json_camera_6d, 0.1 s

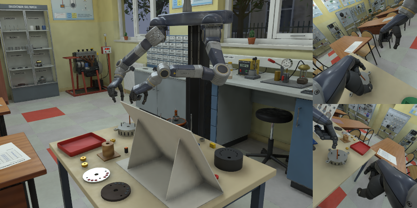R -232 -28 1579, 20 98 5, -58 16 -80, 31, tips 15 14 125, 15 78 125, 6 43 74, -10 40 66, -21 39 60. L -104 -11 1440, -14 85 50, 98 7 16, 31, tips 15 -15 124, 15 -79 125, 6 -44 74, -10 -40 66, -21 -39 60. Base. Camera 1360, -3 -96 -28
{"right": {"position": [-0.232, -0.028, 1.579], "rotation": [0.791, -0.128, -0.598, -0.579, 0.158, -0.800], "gripper": 0.031, "thumb": [0.015, 0.014, 0.125], "index": [0.015, 0.078, 0.125], "middle": [0.006, 0.043, 0.074], "ring": [-0.010, 0.040, 0.066], "little": [-0.021, 0.039, 0.060]}, "left": {"position": [-0.104, -0.011, 1.440], "rotation": [-0.103, -0.519, 0.848, 0.985, 0.065, 0.160], "gripper": 0.031, "thumb": [0.015, -0.015, 0.124], "index": [0.015, -0.079, 0.125], "middle": [0.006, -0.044, 0.074], "ring": [-0.010, -0.040, 0.066], "little": [-0.021, -0.039, 0.060]}, "base": [0.000, 0.000, 0.000]}

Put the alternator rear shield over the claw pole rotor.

{"right": {"position": [-0.220, -0.002, 1.535], "rotation": [0.704, -0.172, -0.689, -0.672, 0.151, -0.725], "gripper": 0.031, "thumb": [0.015, 0.015, 0.125], "index": [0.015, 0.079, 0.125], "middle": [0.006, 0.043, 0.074], "ring": [-0.010, 0.040, 0.066], "little": [-0.021, 0.039, 0.059]}, "left": {"position": [-0.106, 0.021, 1.399], "rotation": [-0.256, -0.572, 0.780, 0.951, -0.006, 0.308], "gripper": 0.031, "thumb": [0.016, -0.015, 0.124], "index": [0.015, -0.079, 0.125], "middle": [0.006, -0.044, 0.074], "ring": [-0.010, -0.040, 0.066], "little": [-0.021, -0.039, 0.060]}, "base": [0.000, 0.000, 0.000]}
